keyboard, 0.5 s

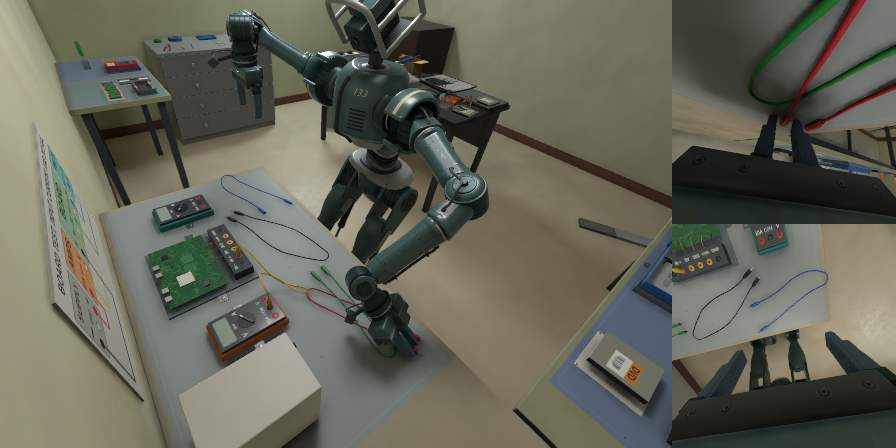R -240 385 958, 0 100 0, -57 0 82, 110. L 219 691 362, 63 71 -31, 44 1 90, 21. Base. Camera 709, 4 66 75, 100 -6 0

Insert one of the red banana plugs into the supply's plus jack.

L> a1 f4 x21
